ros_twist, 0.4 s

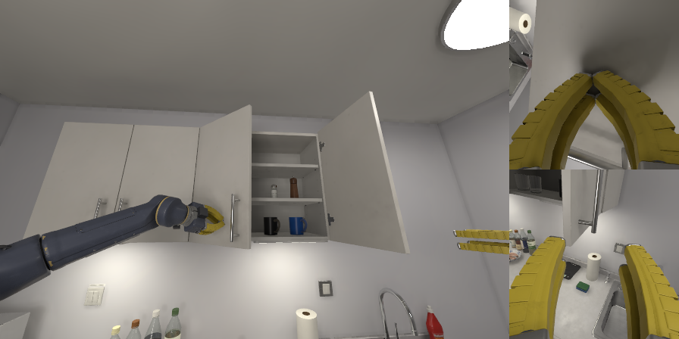R 645 -513 1531, 83 56 0, 56 -83 0, 68. L 804 215 1567, 86 -48 -17, 34 30 89, 0. Camera 99 7 1583, 96 9 28, 9 -100 0

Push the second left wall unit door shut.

right_twist: {linear: {x: 0.000, y: 0.000, z: 0.000}, angular: {x: 0.00, y: -0.01, z: -0.02}}
right_gripper: {position: 0.110}
left_twist: {linear: {x: 0.122, y: -0.056, z: 0.001}, angular: {x: 0.00, y: 0.01, z: 0.30}}
left_gripper: {position: 0.000}
